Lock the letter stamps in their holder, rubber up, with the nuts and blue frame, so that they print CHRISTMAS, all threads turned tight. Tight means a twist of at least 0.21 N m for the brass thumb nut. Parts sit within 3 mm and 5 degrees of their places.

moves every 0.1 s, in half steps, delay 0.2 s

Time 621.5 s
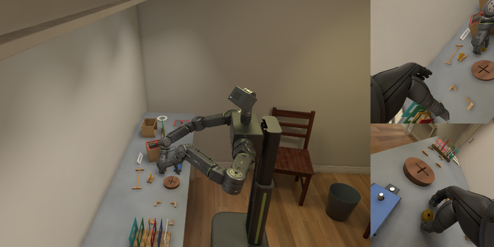C530 R458802600500600500475500403047t513510604i520569605m506569605r492533555l482533549e522744664 L476739523500600500596500472081t513510603i518411604m503410605r489410602l476412586e553702464

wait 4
R503500508t499507500i500494500m500494500
R505502513t499513500i500488500m500489500
R505504513t500513500i500488500m500488500
R504504507t500511500i500489500m500489500
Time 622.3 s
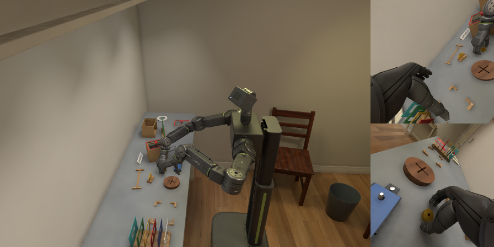C530 R458802601500600500475500403044t513511604i520568605m506567605r492534555l482533550e522744664 L476739523500600500596500472081t513510603i518411604m503410605r489410602l476412586e553702464

Rt501505499i499497499m500497499l500500499
Rt501516496i499492498m499492497r500500498l500500498
Rt503527490i498488496m499488494l501500498
R503500503t503528488i498486495m499486494r500500497l501500498
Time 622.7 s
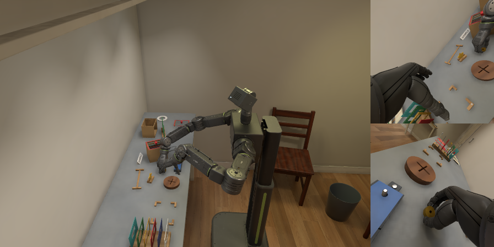C530 R458803602500600500475500403023t513522604i520557605m506557605r492534555l482533550e522744665 L476739523500600500596500472081t513510603i518411604m503410605r489410602l476412586e553702464

Rt503528488i498485495m500485494l501500498
Rt502526489r500500498
Rt502524491i499486496m500486495r500500498l500500498
Rt501522492i499488497m499487496r499500498l500500498
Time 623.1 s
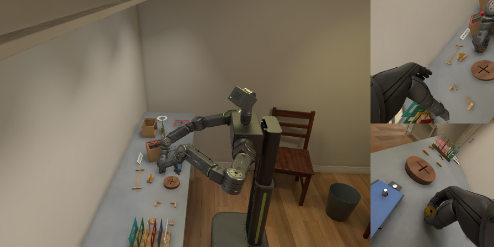C530 R458803602500600500475500403019t513525604i519556605m505556604r492533552l483533547e522744665 L476739523500600500596500472081t513510603i518411604m503410605r489410602l476412586e553702464

R501492501t501518494i499490498m499490497r499500498
R501478501t500516495i499492498m500491497r500500498l500500498
R504454501t500513496i499494498m500493497r500501498
R509426503499496501500t500511497i499495499m500494498l500501499
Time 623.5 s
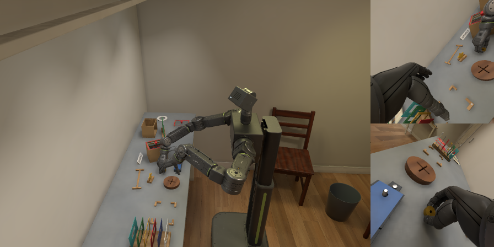C530 R458802602500600500475500403019t513524604i520555605m505556605r492533550l482533545e522744665 L476739523500600500596500472081t513510603i518411604m503410605r489410602l476412586e553702464

R526410505499490501500t500509497i499496499m500495498r500501499l500501499
R551408507500486500500m500494498r500501499e508456549
R579426510501484501500l500501499e520462563
R604456513501482501500t501513496i499494498m500493497e533478570
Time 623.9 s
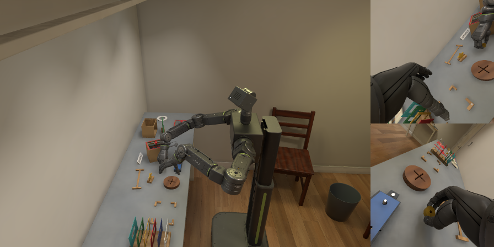C530 R460791602499600500478500403020t512523604i520556605m505557605r492534548l482534544e522740668 L476739523500600500596500472081t513510603i518411604m503410605r489410602l476412586e553702464

R609492513500482500500t501515496i499493498m500492497r500501499e538496564
R596522512499484499500t502517495i499492498m500491497
R569540508500488497500t502519494i499491497m500490496
R540546505
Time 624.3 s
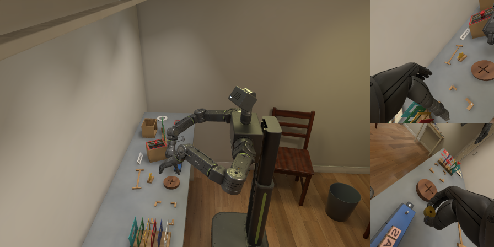C530 R475785604498600501487500401020t512523604i520555605m505556605r492535547l482535543e527735680 L476739523500600500596500472081t513510603i518411604m503410605r489410602l476412586e553702464

R518536504t501517495
R507522501500498500500i498493498m499490497
hold
Rt502516495m500492497
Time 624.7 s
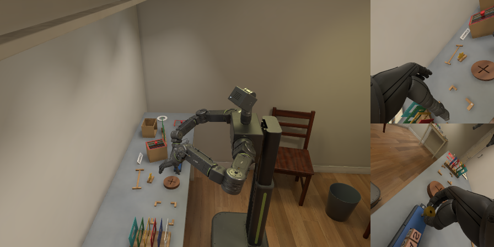C530 R482791605499600501491501400019t512523604i520554605m505556605r492536547l482535543e530739683 L476739523500600500596500472081t513510603i518411604m503410605r489410602l476412586e553702464

Rt502515496i499494498
Rt501514496m500492497
Rt501513497i500494499m500493498
R504502501499500501500
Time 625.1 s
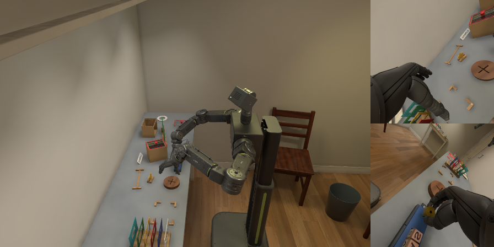C530 R482792605499600501492500400020t512523604i519555605m505556605r492536547l482535543e530739683 L476739523500600500596500472081t513510603i518411604m503410605r489410602l476412586e553702464

R506504500499500504500
R504510501i499495498
R504514501t501511497
R503516500t501510498i499496499m500494498
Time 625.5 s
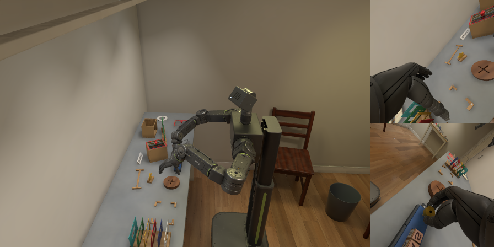C530 R482793604497600500492500400020t512523604i520555605m506556606r492536547l482535543e531739683 L476739523500600500596500472081t513510603i518411604m503410605r489410602l476412586e553702464

R503516500
R501512501t501511497
R501508501500508500500t501510497
R501504501500544500500
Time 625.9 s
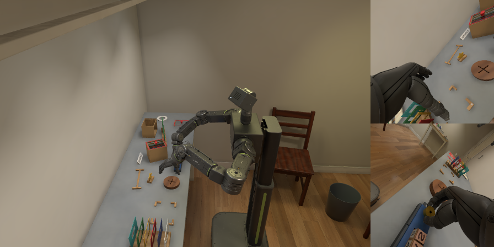C530 R482795604497600500492500400020t512523605i520555605m506556606r492536547l482535543e531741683 L476739523500600500596500472081t513510603i518411604m503410605r489410602l476412586e553702464

R503502500500580500500t500509498i499497499m499495498
R503500500499574501500t501509498
R503500500t501511497i499496499m500494498
Rt502513497i499495499m500493498
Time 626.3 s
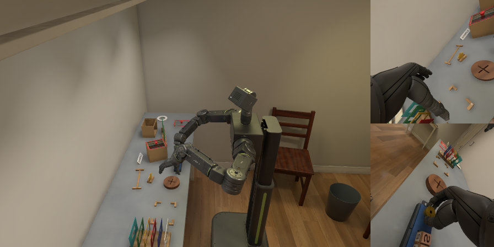C530 R482796604497600502466501406020t512523604i520555605m505556605r492536547l482535543e532741685 L476739523500600500596500472081t513510603i518411604m503410605r489410602l476412586e553702464

R501500501500506500500t502514496
hold
Rt502513496m500493497
Rt502512497
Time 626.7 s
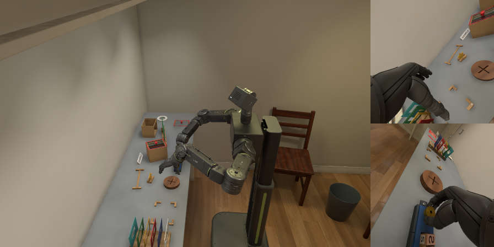C530 R482796604497600501454500411020t512523604i520555605m505556605r492536547l482535543e534741686 L476739523500600500596500472081t513510603i518411604m503410605r489410602l476412586e553702464

R501500499t501506499i500498500m500496499
R497500494499500499500t499500500i500499500m500500501
R494500492497500497500t500499500i500501500m500501500
R493498487497500494500t500499500i500502500m500502500
R498498484i500504500m500503500
R509498479t500501499m500503500
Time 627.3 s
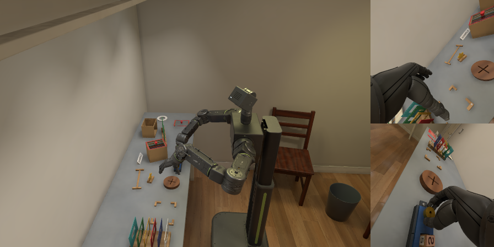C530 R482796604498600501454500411023t512520605i520555605m506556606r492536547l482535543e533741686 L476739523500600500596500472081t513510603i518411604m503410605r489410602l476412586e553702464

R515500473t500504499
R511500469t501507499
R498498468t502509499
R482498472t502512499
